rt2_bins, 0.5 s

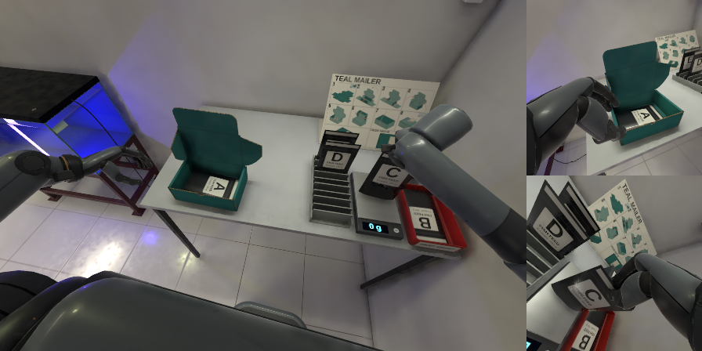R 612 -290 1017, 1 -35 -94, 100 6 -1, 0, tips 17 41 122, 24 53 124, 6 52 123, -13 50 120. L 395 441 1003, 18 -49 -85, -98 -5 -18, 40, tips 17 -19 123, 26 -75 125, 6 -75 124, -15 -75 121. Base. Camera 123 17 1462, 59 14 -79, 23 -97 0

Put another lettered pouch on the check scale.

0 128 126 120 130 129 128 255 124 103 142 130 146 137 128 136 132 128 133 129 128 128 128 128 128 128 148 128 128 128 128 128 128 128 128 128 128 128 128 128 128 128
